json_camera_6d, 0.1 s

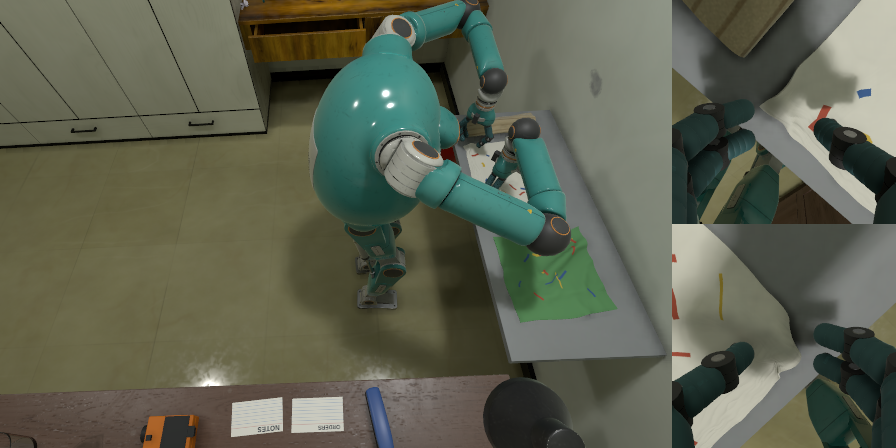R 489 -109 1171, 2 55 84, -71 59 -37, 40, tips 0 -29 145, 12 28 147, -12 28 147. L 464 -288 1291, 4 53 85, 72 57 -39, 40, tips 0 29 145, 12 -28 147, -12 -27 147. Base. Camera 1840, -5 -53 -85
{"right": {"position": [0.489, -0.109, 1.171], "rotation": [0.700, 0.591, -0.401, -0.714, 0.593, -0.372], "gripper": 0.040, "thumb": [0.000, -0.029, 0.145], "index": [0.012, 0.028, 0.147], "middle": [-0.012, 0.028, 0.147]}, "left": {"position": [0.464, -0.288, 1.291], "rotation": [0.691, -0.626, 0.361, 0.722, 0.572, -0.389], "gripper": 0.040, "thumb": [0.000, 0.029, 0.145], "index": [0.012, -0.028, 0.147], "middle": [-0.012, -0.027, 0.147]}, "base": [0.000, 0.000, 0.000]}

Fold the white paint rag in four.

{"right": {"position": [0.485, -0.100, 1.190], "rotation": [0.718, 0.575, -0.392, -0.696, 0.608, -0.382], "gripper": 0.041, "thumb": [0.000, -0.029, 0.145], "index": [0.012, 0.027, 0.146], "middle": [-0.012, 0.028, 0.147]}, "left": {"position": [0.465, -0.278, 1.306], "rotation": [0.691, -0.627, 0.360, 0.722, 0.572, -0.390], "gripper": 0.040, "thumb": [0.000, 0.029, 0.145], "index": [0.012, -0.028, 0.147], "middle": [-0.012, -0.028, 0.147]}, "base": [0.000, 0.000, 0.000]}
